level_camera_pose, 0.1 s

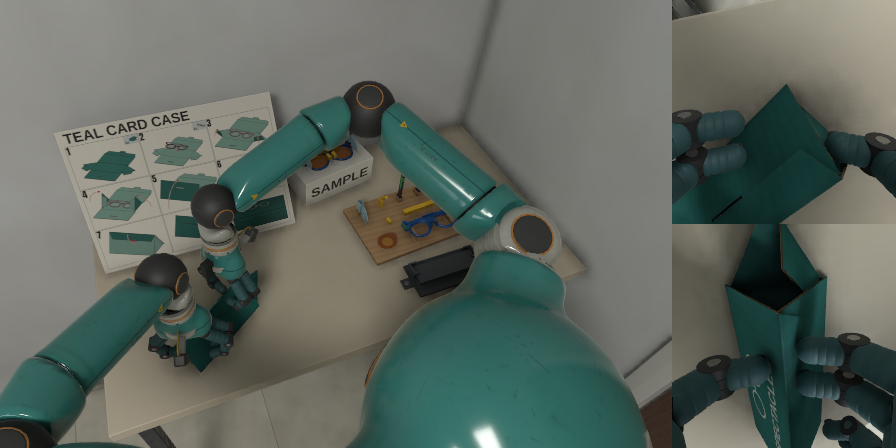R -181 800 497, -2 100 -9, 83 -3 -55, 15, tips 0 -17 128, 12 15 129, -12 15 129. L -224 817 389, 3 100 -1, -99 3 -14, 46, tips 0 33 129, 12 -31 130, -12 -30 130. Base. Camera 852, 2 76 65, 100 -3 0
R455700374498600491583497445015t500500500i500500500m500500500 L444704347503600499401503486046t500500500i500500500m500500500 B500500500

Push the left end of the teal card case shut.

R455701374498600491583496445011t500501500i500498499m500498499 L444704348504600500401504487030t500493499
